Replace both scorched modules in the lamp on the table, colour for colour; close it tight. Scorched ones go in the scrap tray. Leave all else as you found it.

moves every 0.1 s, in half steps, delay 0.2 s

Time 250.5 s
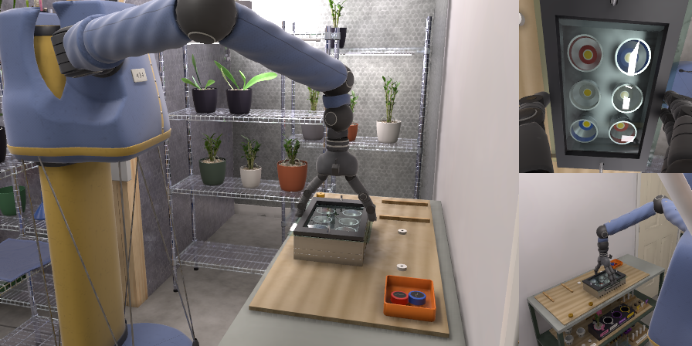C514 R551609571500600500404500527152t500401672i515600673m485600672e473478509

Rt500496498i500502499m500503498
R498492502m500500501
R498482502m500499501
R498468502
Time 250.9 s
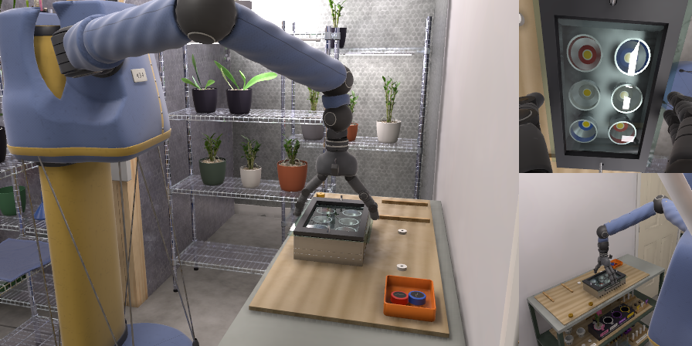C514 R551608571500600500404500527152t500395669i515603670m485604670e473478509

R498456502e497474503
R499456504e497476503
R499462504e496486499
R498472502e498490500
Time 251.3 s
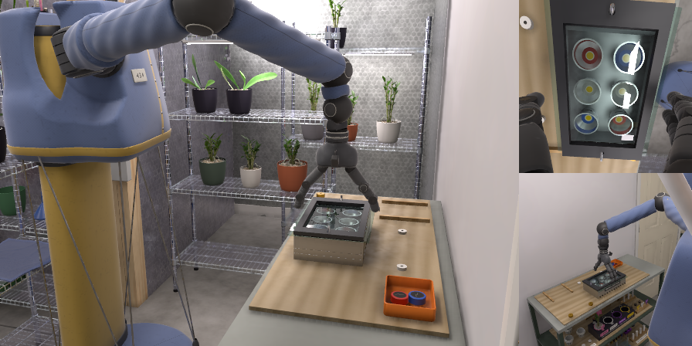C514 R551601571501600500404501527152t500396669i515603671m485603671e471472509

Re500498500
hold
hold
hold
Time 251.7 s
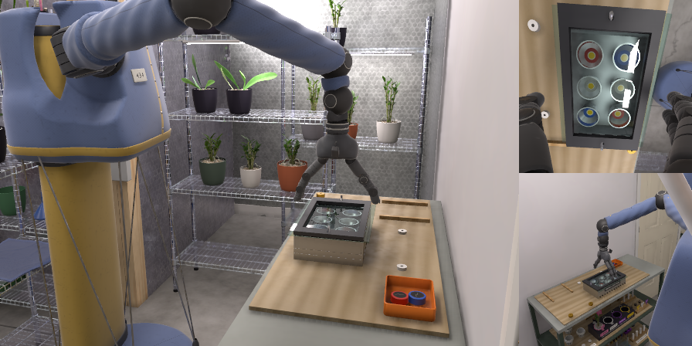C514 R551597571500600500404501527152t500396669i515603671m485602671e471471508

Rt500501500i500499500m500499500
Rt500504502i500496502m500496502
Rt500508505i500492505m500492505
Rt500510506i500490506m500490506
Rt500508505i500491505m500492505
Rt500505503m500495503
hold
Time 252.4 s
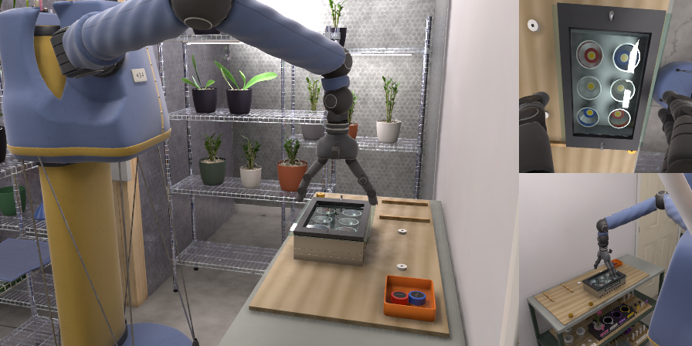C514 R551597571500600500404501527152t500405675i515594676m485594676e471471508

hold
hold
R510494488500508500500t500508500i500491500m500491500
R521494473500516500500t500512500i500487500m500487500
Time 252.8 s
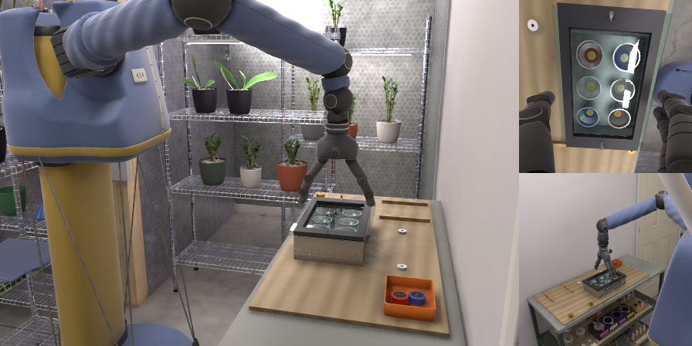C514 R551597571500600500404501527152t500408677i515591678m485591678e471471508

R530498460500530500500t500511500i500488500m500488500
R535502455500542500500t500508499i500488500m500489500
R538504452500552500500t500506499i500488500m500488500
R538504452500554500500t500506500i500488500m500488500
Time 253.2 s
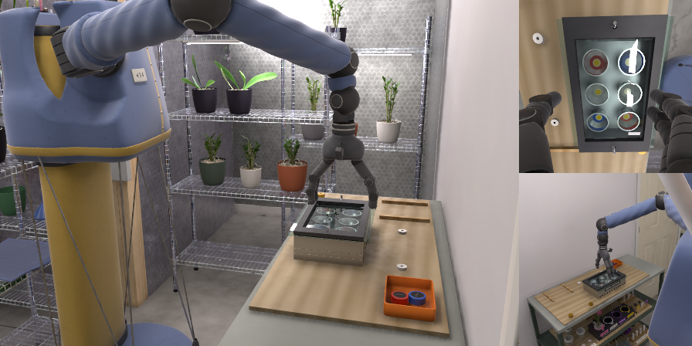C514 R556597564500600500410500543133t500421677i515577678m485577678e471473508

R538504452500556498500t500507500i500488500m500489500e509522504
R537506453500558498500t500508500i500488500m500488500e512520508
R537504453500560498500t500508500i500488500m500488500
R537504455498558498500t500509500i500488500m500488500
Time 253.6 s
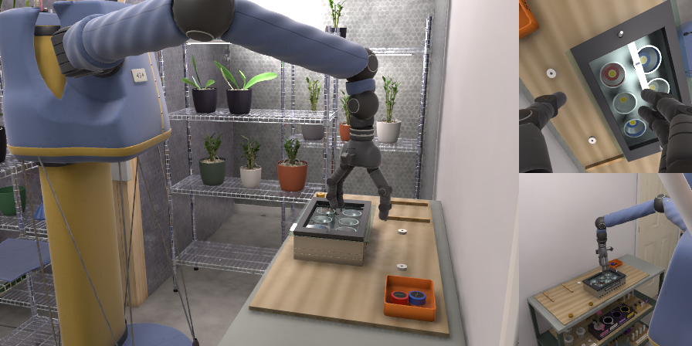C514 R565599553500600501436499577110t500429677i515561678m485562678e472478508

R537504453498558498500t500509500i500488496m500488497
R537504455500558498500t500510500i500488490m500488491e518512516
R537504453500556500500t500510500i500487483m500487485e524502525
R537506453498554500500t500510500i500489487m500488486e524512525
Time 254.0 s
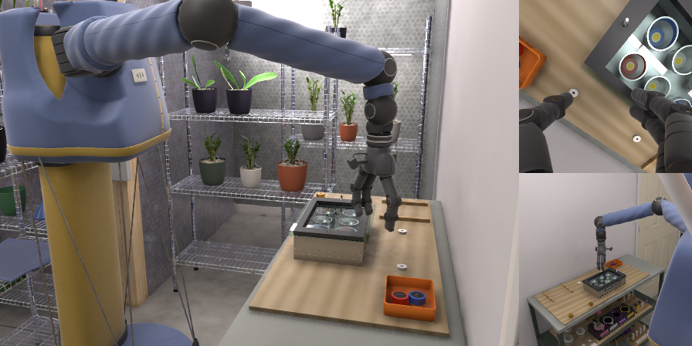C514 R574601542500600501476499597083t500440677i515545676m485546676e475481510

R535516457498550498500t500511494i500489493m500489491
R530528460500544498500t500512488i500497498m500492496
R521542473500530498500t500512484i500495499m500497499
R513552485498514498500t500512488m500498500
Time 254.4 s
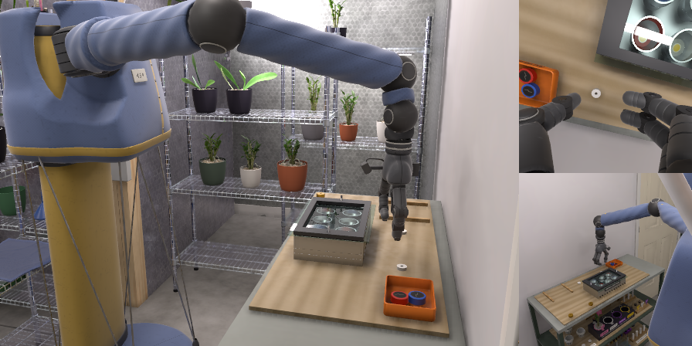C514 R583606530499600501520499598050t500457671i515530661m485529660e479486515

R505550495498504498500t500509494
R500542500t500506499i500499500
R497522503t500497504i500497499m500496499
R497506503t500494502i500499500m500499500
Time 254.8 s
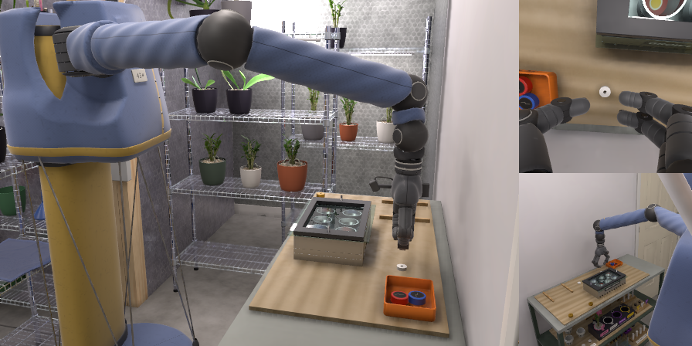C514 R585617528500600501527500596035t500469659i515527660m485528660e482493517

Rt500503498
Ri500501500m500501500
Ri500501500m500501500
R498500502
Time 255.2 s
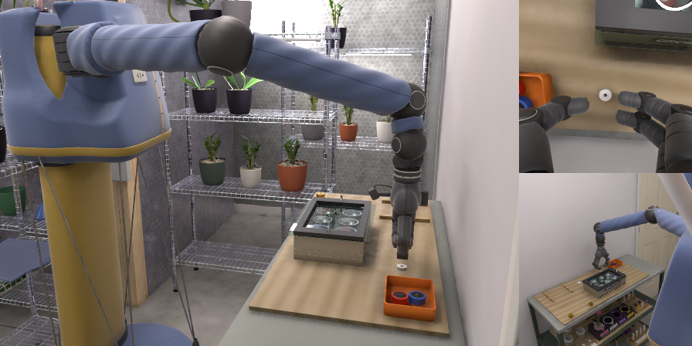C514 R585618528500600500527500596035t500468660i515526660m485526660e482494517

R498514502
R500528502
R500532502
R500528502
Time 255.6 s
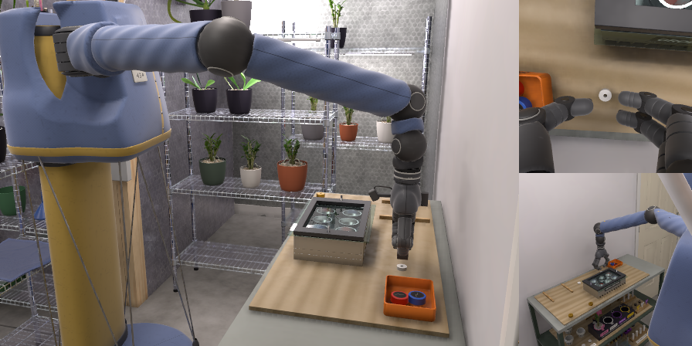C514 R585621528500600500527500596033t500471659i515527660m485527660e482497517

R497526505
R497520503e511514514
R498510502e513508513
Re510510510
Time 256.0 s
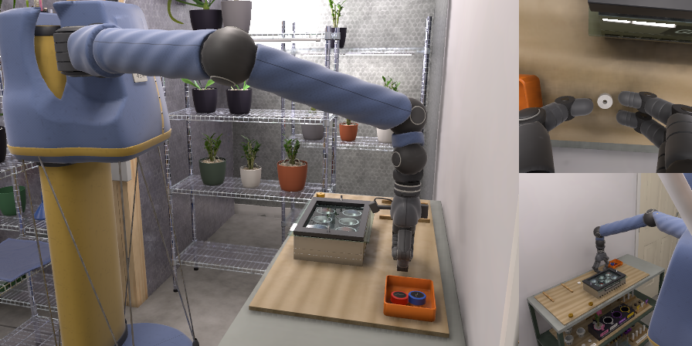C514 R585628528500600500527500596033t500471659i515527660m485527660e483500519

hold
hold
hold
hold
